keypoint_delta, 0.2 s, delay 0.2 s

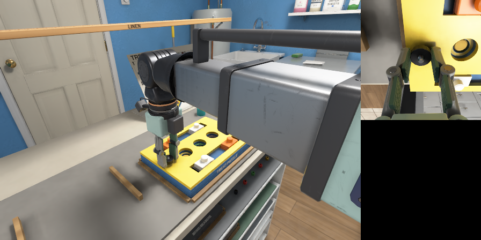R -46 317 405, 0 100 0, 68 0 73, 29. Camera 387, -2 46 89, 100 4 0

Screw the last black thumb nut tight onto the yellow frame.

R500501500491500488509500512
